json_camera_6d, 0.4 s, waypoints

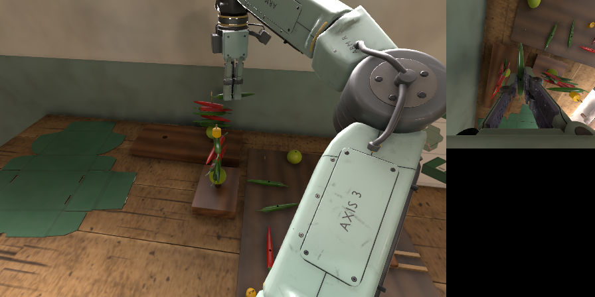R 22 -147 564, 0 77 64, 15 63 -76, 12. Base. Camera 1358, 0 -76 -65
{"arm": {"position": [0.022, -0.147, 0.564], "rotation": [0.989, -0.098, 0.112, 0.149, 0.632, -0.761], "gripper": 0.012}, "base": [0.000, 0.000, 0.000]}

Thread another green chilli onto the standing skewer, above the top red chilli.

{"arm": {"position": [-0.035, -0.173, 0.588], "rotation": [0.996, -0.057, 0.062, 0.084, 0.645, -0.760], "gripper": 0.009}, "base": [0.000, 0.000, 0.000]}
